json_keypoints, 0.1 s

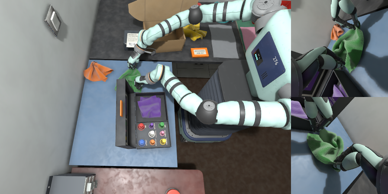R 652 -157 49, 0 10 -100, 83 56 5, 0, tips 12 30 105, 18 39 105, 5 41 104. L 615 -27 49, 10 16 -98, -97 25 -6, 0, tips 13 -42 104, 19 -43 105, 4 -38 105. Base. Camera 600 379 870, -2 -39 -92, -100 1 2
{"right": {"points": [651.9, -168.4, 168.2, 643.5, -162.6, 48.2, 660.1, -151.4, 49.3], "thumb": [12.2, 30.4, 105.0], "index": [17.5, 39.3, 104.5], "middle": [5.1, 40.8, 104.2]}, "left": {"points": [603.5, -46.1, 167.1, 605.5, -24.7, 48.7, 624.9, -29.6, 49.8], "thumb": [12.6, -41.8, 103.7], "index": [19.2, -43.0, 105.4], "middle": [4.0, -37.7, 105.3]}, "base": [0.0, 0.0, 0.000]}

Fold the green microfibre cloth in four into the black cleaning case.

{"right": {"points": [649.7, -168.9, 170.1, 640.9, -162.7, 50.2, 657.4, -151.5, 51.2], "thumb": [15.5, 56.5, 93.0], "index": [15.6, 22.8, 96.4], "middle": [4.4, 35.1, 100.9]}, "left": {"points": [602.3, -46.2, 169.1, 603.9, -24.8, 50.6, 623.3, -29.8, 51.7], "thumb": [12.6, -36.9, 104.7], "index": [18.2, -43.0, 105.4], "middle": [3.0, -41.6, 105.4]}}
